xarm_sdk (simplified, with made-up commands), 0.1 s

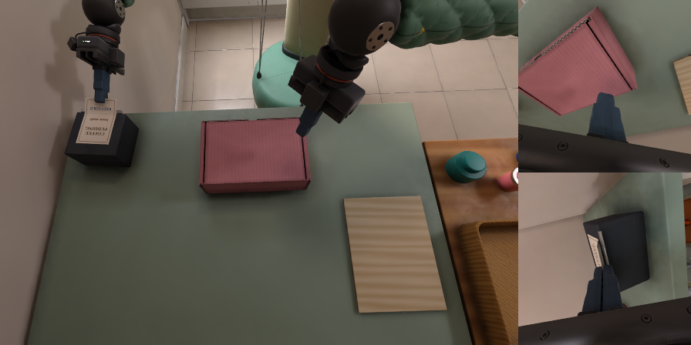R 853 -265 88, 88 33 -34, -32 -12 -94, 0. L 785 207 161, 35 -13 -93, 35 94 0, 0. Base. Camera 1041 234 624, -29 -15 -95, -40 92 -2
right.set_servo_cartesian([852.8, -265.1, 88.2, -109.7, -0.1, -69.8])
right.set_gripper_position(1)
left.set_servo_cartesian([785.1, 206.5, 161.1, 179.8, 21.9, 159.7])
left.set_gripper_position(0)
base.move(0.0, 0.0, 0.0)

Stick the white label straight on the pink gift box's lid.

right.set_servo_cartesian([853.9, -264.9, 86.7, -110.1, -0.2, -69.8])
right.set_gripper_position(0)
left.set_servo_cartesian([785.2, 206.6, 161.2, 179.8, 21.9, 159.7])
left.set_gripper_position(1)
base.move(-0.1, 0.0, 0.0)
